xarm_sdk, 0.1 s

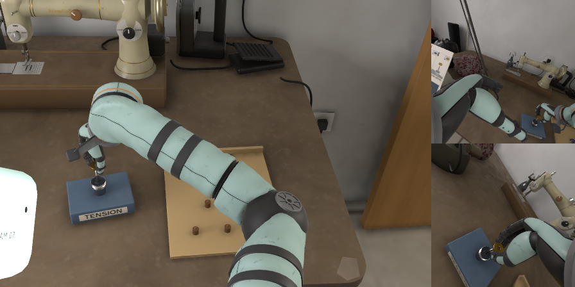R 664 -90 865, 0 0 -100, 91 41 0, 17, tips 13 23 104, 20 52 105, 5 53 105. L 478 82 1089, 48 -67 -57, -77 -64 10, 81, tips 13 10 103, 18 -89 104, 3 -89 105. Base. Camera -40 -180 1511, 75 -14 -65, -15 -99 4
right.set_servo_cartesian([663.6, -90.0, 864.7, -179.9, -0.2, 114.3])
right.set_gripper_position(178)
right.move_thumb(12.6, 23.4, 104.5)
right.move_index(19.8, 52.3, 105.3)
right.move_middle(5.3, 53.5, 104.9)
left.set_servo_cartesian([478.2, 81.7, 1089.3, 170.0, -54.7, -42.1])
left.set_gripper_position(850)
left.move_thumb(12.7, 10.3, 103.3)
left.move_index(17.8, -89.0, 104.3)
left.move_middle(3.4, -89.5, 105.3)
base.move(0.0, 0.0, 0.0)

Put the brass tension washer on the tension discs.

right.set_servo_cartesian([663.7, -89.0, 860.9, -179.9, -0.2, 114.3])
right.set_gripper_position(25)
right.move_thumb(13.0, 28.0, 103.6)
right.move_index(19.3, 49.3, 104.5)
right.move_middle(5.2, 51.8, 104.4)
left.set_servo_cartesian([478.2, 81.3, 1089.3, 170.0, -54.6, -42.1])
base.move(0.2, 0.1, 0.0)
